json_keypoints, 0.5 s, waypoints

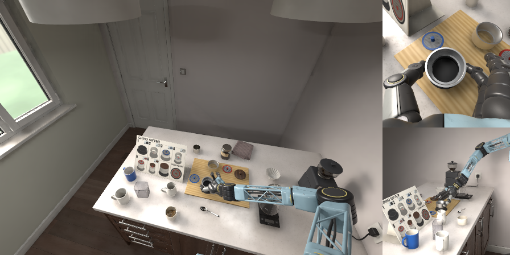R 709 228 72, 55 45 -70, 65 -76 2, 84, tips 0 -56 176, 30 95 176, 0 52 178, -30 95 176. Base. Camera 24 220 1156, 76 15 -64, 19 -98 0
{"arm": {"points": [642.9, 173.4, 156.0, 675.2, 267.1, 70.7, 742.8, 188.3, 72.9], "thumb": [0.0, -55.7, 176.0], "index": [30.3, 95.1, 175.9], "middle": [0.0, 51.5, 177.6], "ring": [-30.3, 95.1, 175.9]}, "base": [0.0, 0.0, 0.000]}

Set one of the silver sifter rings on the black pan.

{"arm": {"points": [643.3, 173.1, 155.2, 674.7, 267.6, 69.7, 743.9, 186.9, 72.0], "thumb": [0.0, -56.7, 176.0], "index": [30.3, 94.8, 175.7], "middle": [0.0, 52.3, 178.2], "ring": [-30.3, 94.8, 175.7]}}
